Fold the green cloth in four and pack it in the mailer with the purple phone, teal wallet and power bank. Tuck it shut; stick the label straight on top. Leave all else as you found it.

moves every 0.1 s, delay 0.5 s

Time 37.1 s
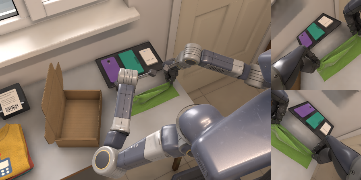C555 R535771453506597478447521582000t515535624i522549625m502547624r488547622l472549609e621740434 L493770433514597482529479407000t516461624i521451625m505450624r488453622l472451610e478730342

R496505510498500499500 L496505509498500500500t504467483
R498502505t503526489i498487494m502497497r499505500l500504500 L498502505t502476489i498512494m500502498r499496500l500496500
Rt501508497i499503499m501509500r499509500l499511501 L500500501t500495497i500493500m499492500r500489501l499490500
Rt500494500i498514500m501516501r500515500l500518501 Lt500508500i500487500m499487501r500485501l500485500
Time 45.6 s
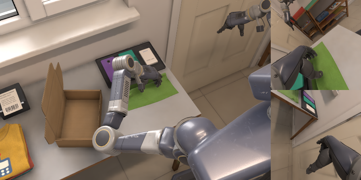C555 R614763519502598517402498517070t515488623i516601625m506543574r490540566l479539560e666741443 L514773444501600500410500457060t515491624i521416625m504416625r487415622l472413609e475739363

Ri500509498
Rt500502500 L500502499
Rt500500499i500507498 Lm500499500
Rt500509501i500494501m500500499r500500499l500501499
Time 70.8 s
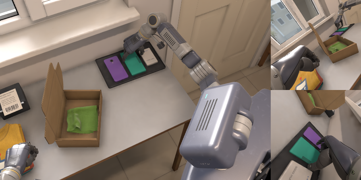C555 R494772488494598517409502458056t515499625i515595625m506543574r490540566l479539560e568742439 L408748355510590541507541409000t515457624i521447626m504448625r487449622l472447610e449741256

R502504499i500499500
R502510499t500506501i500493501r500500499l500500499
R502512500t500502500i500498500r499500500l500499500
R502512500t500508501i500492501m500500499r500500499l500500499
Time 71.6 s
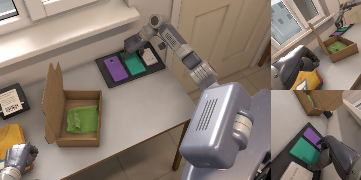C555 R494774488491598515409498458054t515500625i515593625m506543574r490540566l479539560e568743438 L408748355510590541507541409000t515457624i521447626m504448625r487449622l472447610e449741256

hold
R501501500
Rl500500499 Li500503499
R501501500t500506500i500493500
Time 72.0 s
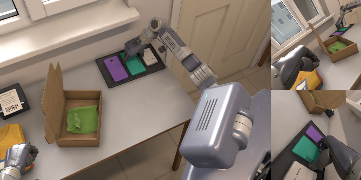C555 R494779488491598515409498458051t515502625i515591625m506543574r490540566l478539560e568745437 L408748355510590541507541409000t515457624i521447626m504448625r487449622l472447610e449741256

hold
Rt500507500
Rt501507501i501495501m500500499r500500499
Rt501515501i501487501m500500497r500500497l501500498
Rt502523500i502479500
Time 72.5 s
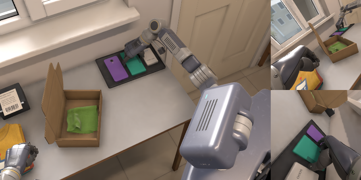C555 R494780488491598515409498459053t515500624i515593625m506543575r490540566l478539560e568746437 L408748355510590541507541409000t515457624i522447626m504448625r487449622l472447610e449741256

Rt501526499i501477498m500500497r500500497l501501497
Rm500500497r500500497
Rm500500497r500500497l501501498
Rt502525499m500500497r500500497l500500498 Li499503499
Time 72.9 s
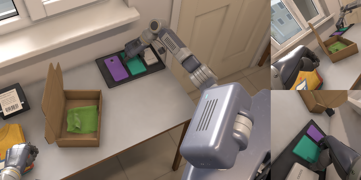C555 R495780488492598515409499459050t515502624i515589625m506543575r490540566l478539559e568746437 L408748355510590541507541409000t515457624i522447626m504448625r487449622l472447610e449741257

Rm500500497r500500497l500500498
R500498499
R500491499m500500497r500501497l500501498
R501481498
R502473497m500500497l500501498
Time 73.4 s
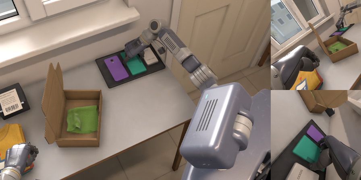C555 R495780488492598516409499459048t514502624i515587625m506544569r490540561l479540556e568746437 L408748355510590541507541409000t515457624i522447626m504448625r487449622l472447610e449741256

R501469491
R499466481500502500500m500501498r500501499l500501498
R493471470500504500500e507503498
R486481459500506500500
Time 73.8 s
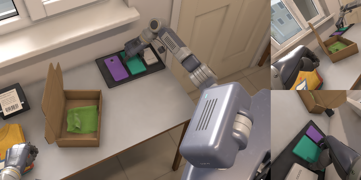C555 R494778488492598515409499459048t515502624i514587625m506544566r490540558l479541553e568745437 L408748356510590541507541409000t515457624i521447626m504448625r487449622l472447610e449741256

R481489453500507500500t501525499r499501499
R479493451500507500500
R479494451499507500500
R480494451499507500500e492509494
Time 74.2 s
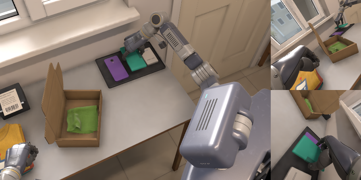C555 R494764483491598516408498461049t515502624i514587625m506544563r490541557l478542551e569743438 L408748355510590541507541409000t515457624i521447626m504448625r487449622l472447610e449741256

R480494451500508500500e490506495
R480494451500508500500e486505495
R479494451499507501500e482503496
R480494452499507500500
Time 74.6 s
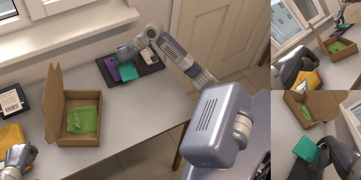C555 R486760462493598517405499470049t515503624i514588625m506545563r490542556l478542550e570750434 L408748355510590541507541409000t515457624i521447626m504448625r487449622l472447610e449741256

R480494452500508500500
R480494452500508500500
R477495454500507500500
R471497457500506501500
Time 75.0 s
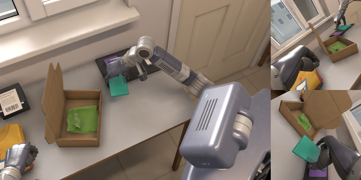C555 R476757440495598517402498482049t515503624i514588625m506545563r490542556l478542550e565753432 L408748355510590541507541409000t515457624i521447626m504448625r487449622l472447610e449741256

R465500466500505501500e463488494
R461504479500503500500
R463506490499502500500
R468506496
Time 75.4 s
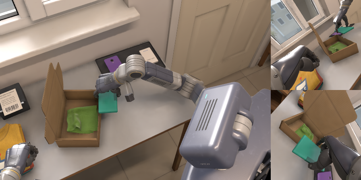C555 R467755419498598517400499493049t515503624i514588625m506545563r490542556l478542550e554753430 L408748355510590541507541409000t515457624i521447626m504448625r487449622l472447610e449741256

R476504500500500501500
R484502500
R491501500
hold
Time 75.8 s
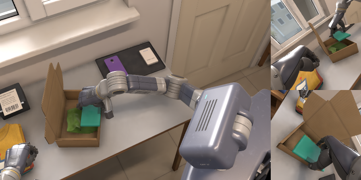C555 R451756406499598518400499500049t515503624i514588625m506545563r490542556l478542550e538748427 L408748355510590541507541409000t515457624i521447626m504448625r487449622l472447610e449741256

hold
hold
Rt500525499r500501500
hold
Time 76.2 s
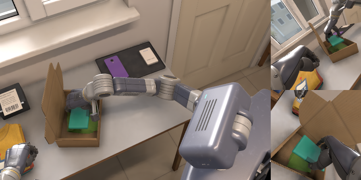C555 R441758405499598517400499500049t515503624i514588625m506545563r490542556l478542550e531745424 L408748355510590541507541409000t515457624i521447626m504448625r487449622l472447610e449741256

R501499501
hold
R502499501
hold
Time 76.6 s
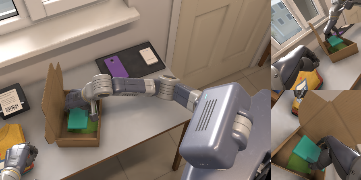C555 R440758406498598517400498500049t515503624i514588625m506545563r490542556l478542550e530745424 L408748355510590541507541409000t515457624i521447626m504448625r487449622l472447610e449741256

hold
R500507500
R499516500
R498523500
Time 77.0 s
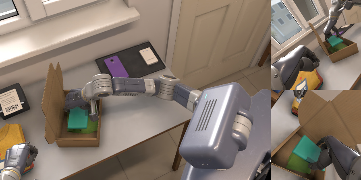C555 R440758406498598517400498500049t514503624i514588625m506545563r490543556l478542550e530745424 L408748355510590541507541409000t515457624i521447626m504448625r487449622l472447610e449741256

R498526500
R498524499 Li500502499
R499520500e505507498
R500516500
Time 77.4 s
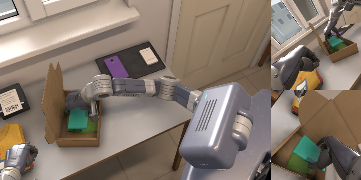C555 R440761406498598517400498500049t514503624i514588625m506545563r490543556l478542550e531745424 L408748355510590541507541409000t515457624i521447626m504448625r487449622l472447610e449741256

R500514500
R500512500
R501509500t501519500i502483500
R502505500t500506500i500494500
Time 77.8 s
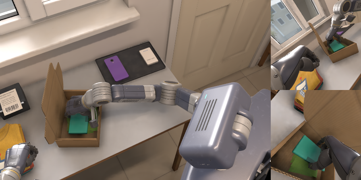C555 R439771406499598517400499500049t514503624i514588625m506545563r490543556l478542550e533751422 L408748355510590541507541409000t515457624i521447626m504448625r487449622l472447610e449741256

Rt500499500i500501500
Rt500498500i500502500
Rt500496500i500503500
Rt500496500i500503500
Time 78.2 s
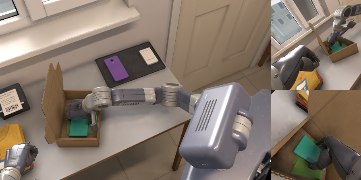C555 R438778406498598517400498500049t514503624i514588625m506545563r490543556l478542550e535753421 L408748355510590541507541409000t515457624i521447625m504448625r487449622l472447610e449741256

Rt501496500i501505500m500499505r500498503l500498504
Rt501499500m500498507r500497504l500499503
Rm500498508r500498507l501498506
Rm500500506l501499502 Li500503500
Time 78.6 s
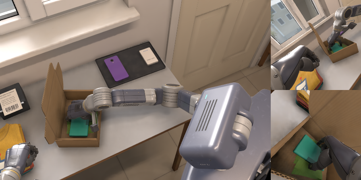C555 R438778406498598517400498500052t514501624i514591625m506545563r490543556l478542550e535754420 L408748355510590541507541409000t515457624i521447625m504448625r487449622l472447610e449741256

Rm500501504r500499503l501498503
Rm500501503r500500502l501499503 Li499503499
Rr500500502
Rr500500502
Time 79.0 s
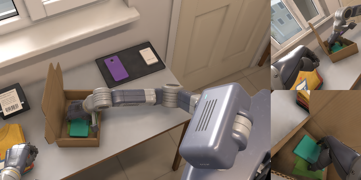C555 R438779406498598517400498500057t515497624i515595625m506543568r490541559l478541553e535754420 L408748355510590541507541409000t515457624i521447625m504448625r487449622l472447610e449741256

Rr500500502l500500501 Li500503499
R501498500
R501489500
R501479500
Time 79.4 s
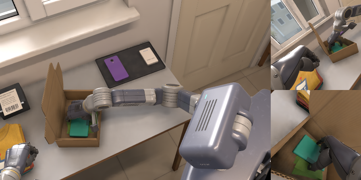C555 R438779406498598517400498500057t515498624i515596625m506543574r490540564l479539558e535754420 L408748355510590541507541409000t515457624i521447626m504448625r487449622l472447610e449741256

R503469500
R509463500
R525466501e505490512
R540473503
R550481507500499500500
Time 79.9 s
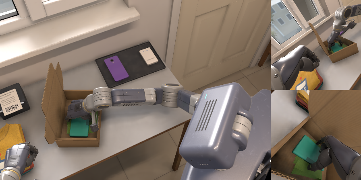C555 R438777406498598517400498500057t515498624i515596625m506543574r490540566l479538559e535753421 L408748355510590541507541409000t515457624i521447626m504448625r487449622l472447610e449741256

R551488513500498500500t501501500i500499500
R542495527500495499500t501507501i500493501m500500499r500500499l500501500
R531500541500493499500t500503500i499497500m499500500r501500500
R520504550499491499500t500509501i500492501m500500499r500500499e532501508
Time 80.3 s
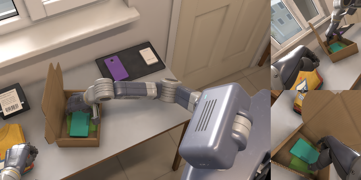C555 R443762406498598517400498500057t515498624i515596625m506543574r490540566l479538559e534748424 L408748355511590541508541409000t515457624i521447626m504448625r487449622l472447610e449741256

R513505553500490499500t500499500i500501500m500500501r500500501
R511505554500490500500t500498500l500500501
R510505554500490500500
R510505554500490500500
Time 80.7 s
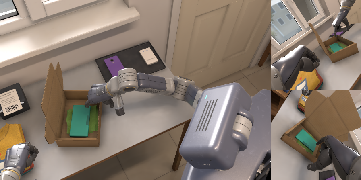C555 R463757413497598518400498496055t515499624i515594625m506543574r490540566l479539559e548753428 L408748355510590541507541409000t515457624i521447626m504448625r487449622l472447610e449741256

R510505553500490500500
R509505551501490500500
R509505547501491501500
R508504540501493501500e497483510
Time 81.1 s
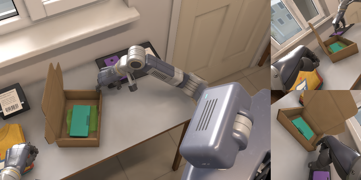C555 R469759435495598517402498482050t515503625i515591626m506543574r490540566l478539559e560752432 L408748355510590541507541409000t515457624i521447626m504448625r487449622l472447610e449741256

R506503532501494500500
R505501522501496500500
R503501513500497500500
R502500506
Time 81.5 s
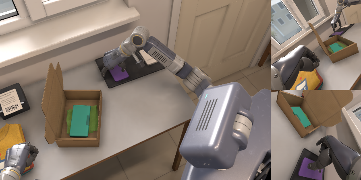C555 R473761459493599515406499467052t515501625i515592626m506543575r490540567l478539560e562747435 L408748355510590541507541409000t515457624i521447626m504448625r487449622l472447610e449741256

hold
R501499500
hold
R500501500
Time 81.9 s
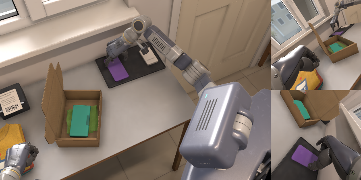C555 R476763474491598515409498458052t515501625i515592626m506543575r490540567l478539560e560741439 L408748355510590541507541409000t515457624i521447626m504448625r487449622l472447610e449741256

R500508502
R499516505
R498520506
R498521505500499500500
R499519503
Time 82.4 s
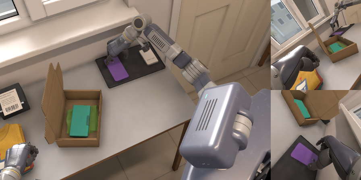C555 R476763476491598515410498457052t515501625i515592626m506543575r490540567l478539560e559740439 L408748355510590541507541409000t515457624i521447626m504448625r487449622l472447610e449741256

R500515502
R501514500
R501514499
R501510499
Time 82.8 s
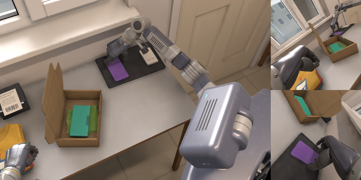C555 R475769478491599515410498457052t515501625i515592626m506543575r490540567l478539560e558741438 L408748355510590541507541409000t515457624i521447626m504448625r487449622l472447610e449741256

R500506500
R501503500
R501502499
Rt500503500i500498500
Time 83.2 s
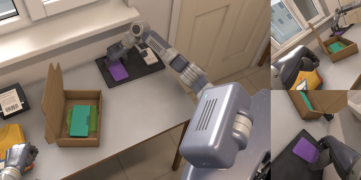C555 R475777479491599515410498456052t515501625i515592626m506543575r490540567l478539560e557743437 L408748355510590541507541409000t515457624i521447626m504448625r487449622l472447610e449741256

Rt500504500i500497500
hold
Rt500505500i500497500
Rt500506500i500502500
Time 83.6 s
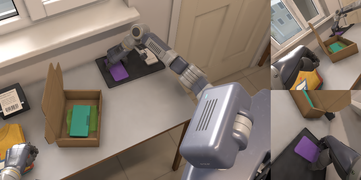C555 R474780479491598515410498456053t515500625i515592626m506543575r490540567l478539560e557744436 L408748355510590541507541409000t515457624i521447626m504448625r487449622l472447610e449741256

hold
Rt500506500
Rt501506500i500502499
Rt501506500
Rt501507501
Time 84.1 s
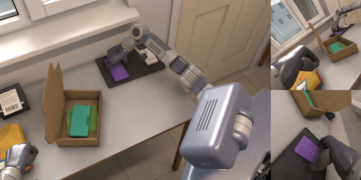C555 R475780479491598515410499457051t515501624i515590626m506543575r490540567l478539560e557744436 L408748355510590541507541409000t515457624i521447626m504448625r487449622l472447610e449741256

Ri500501500
hold
Rt501505500
Rt501504500
hold
Rt501504500
hold
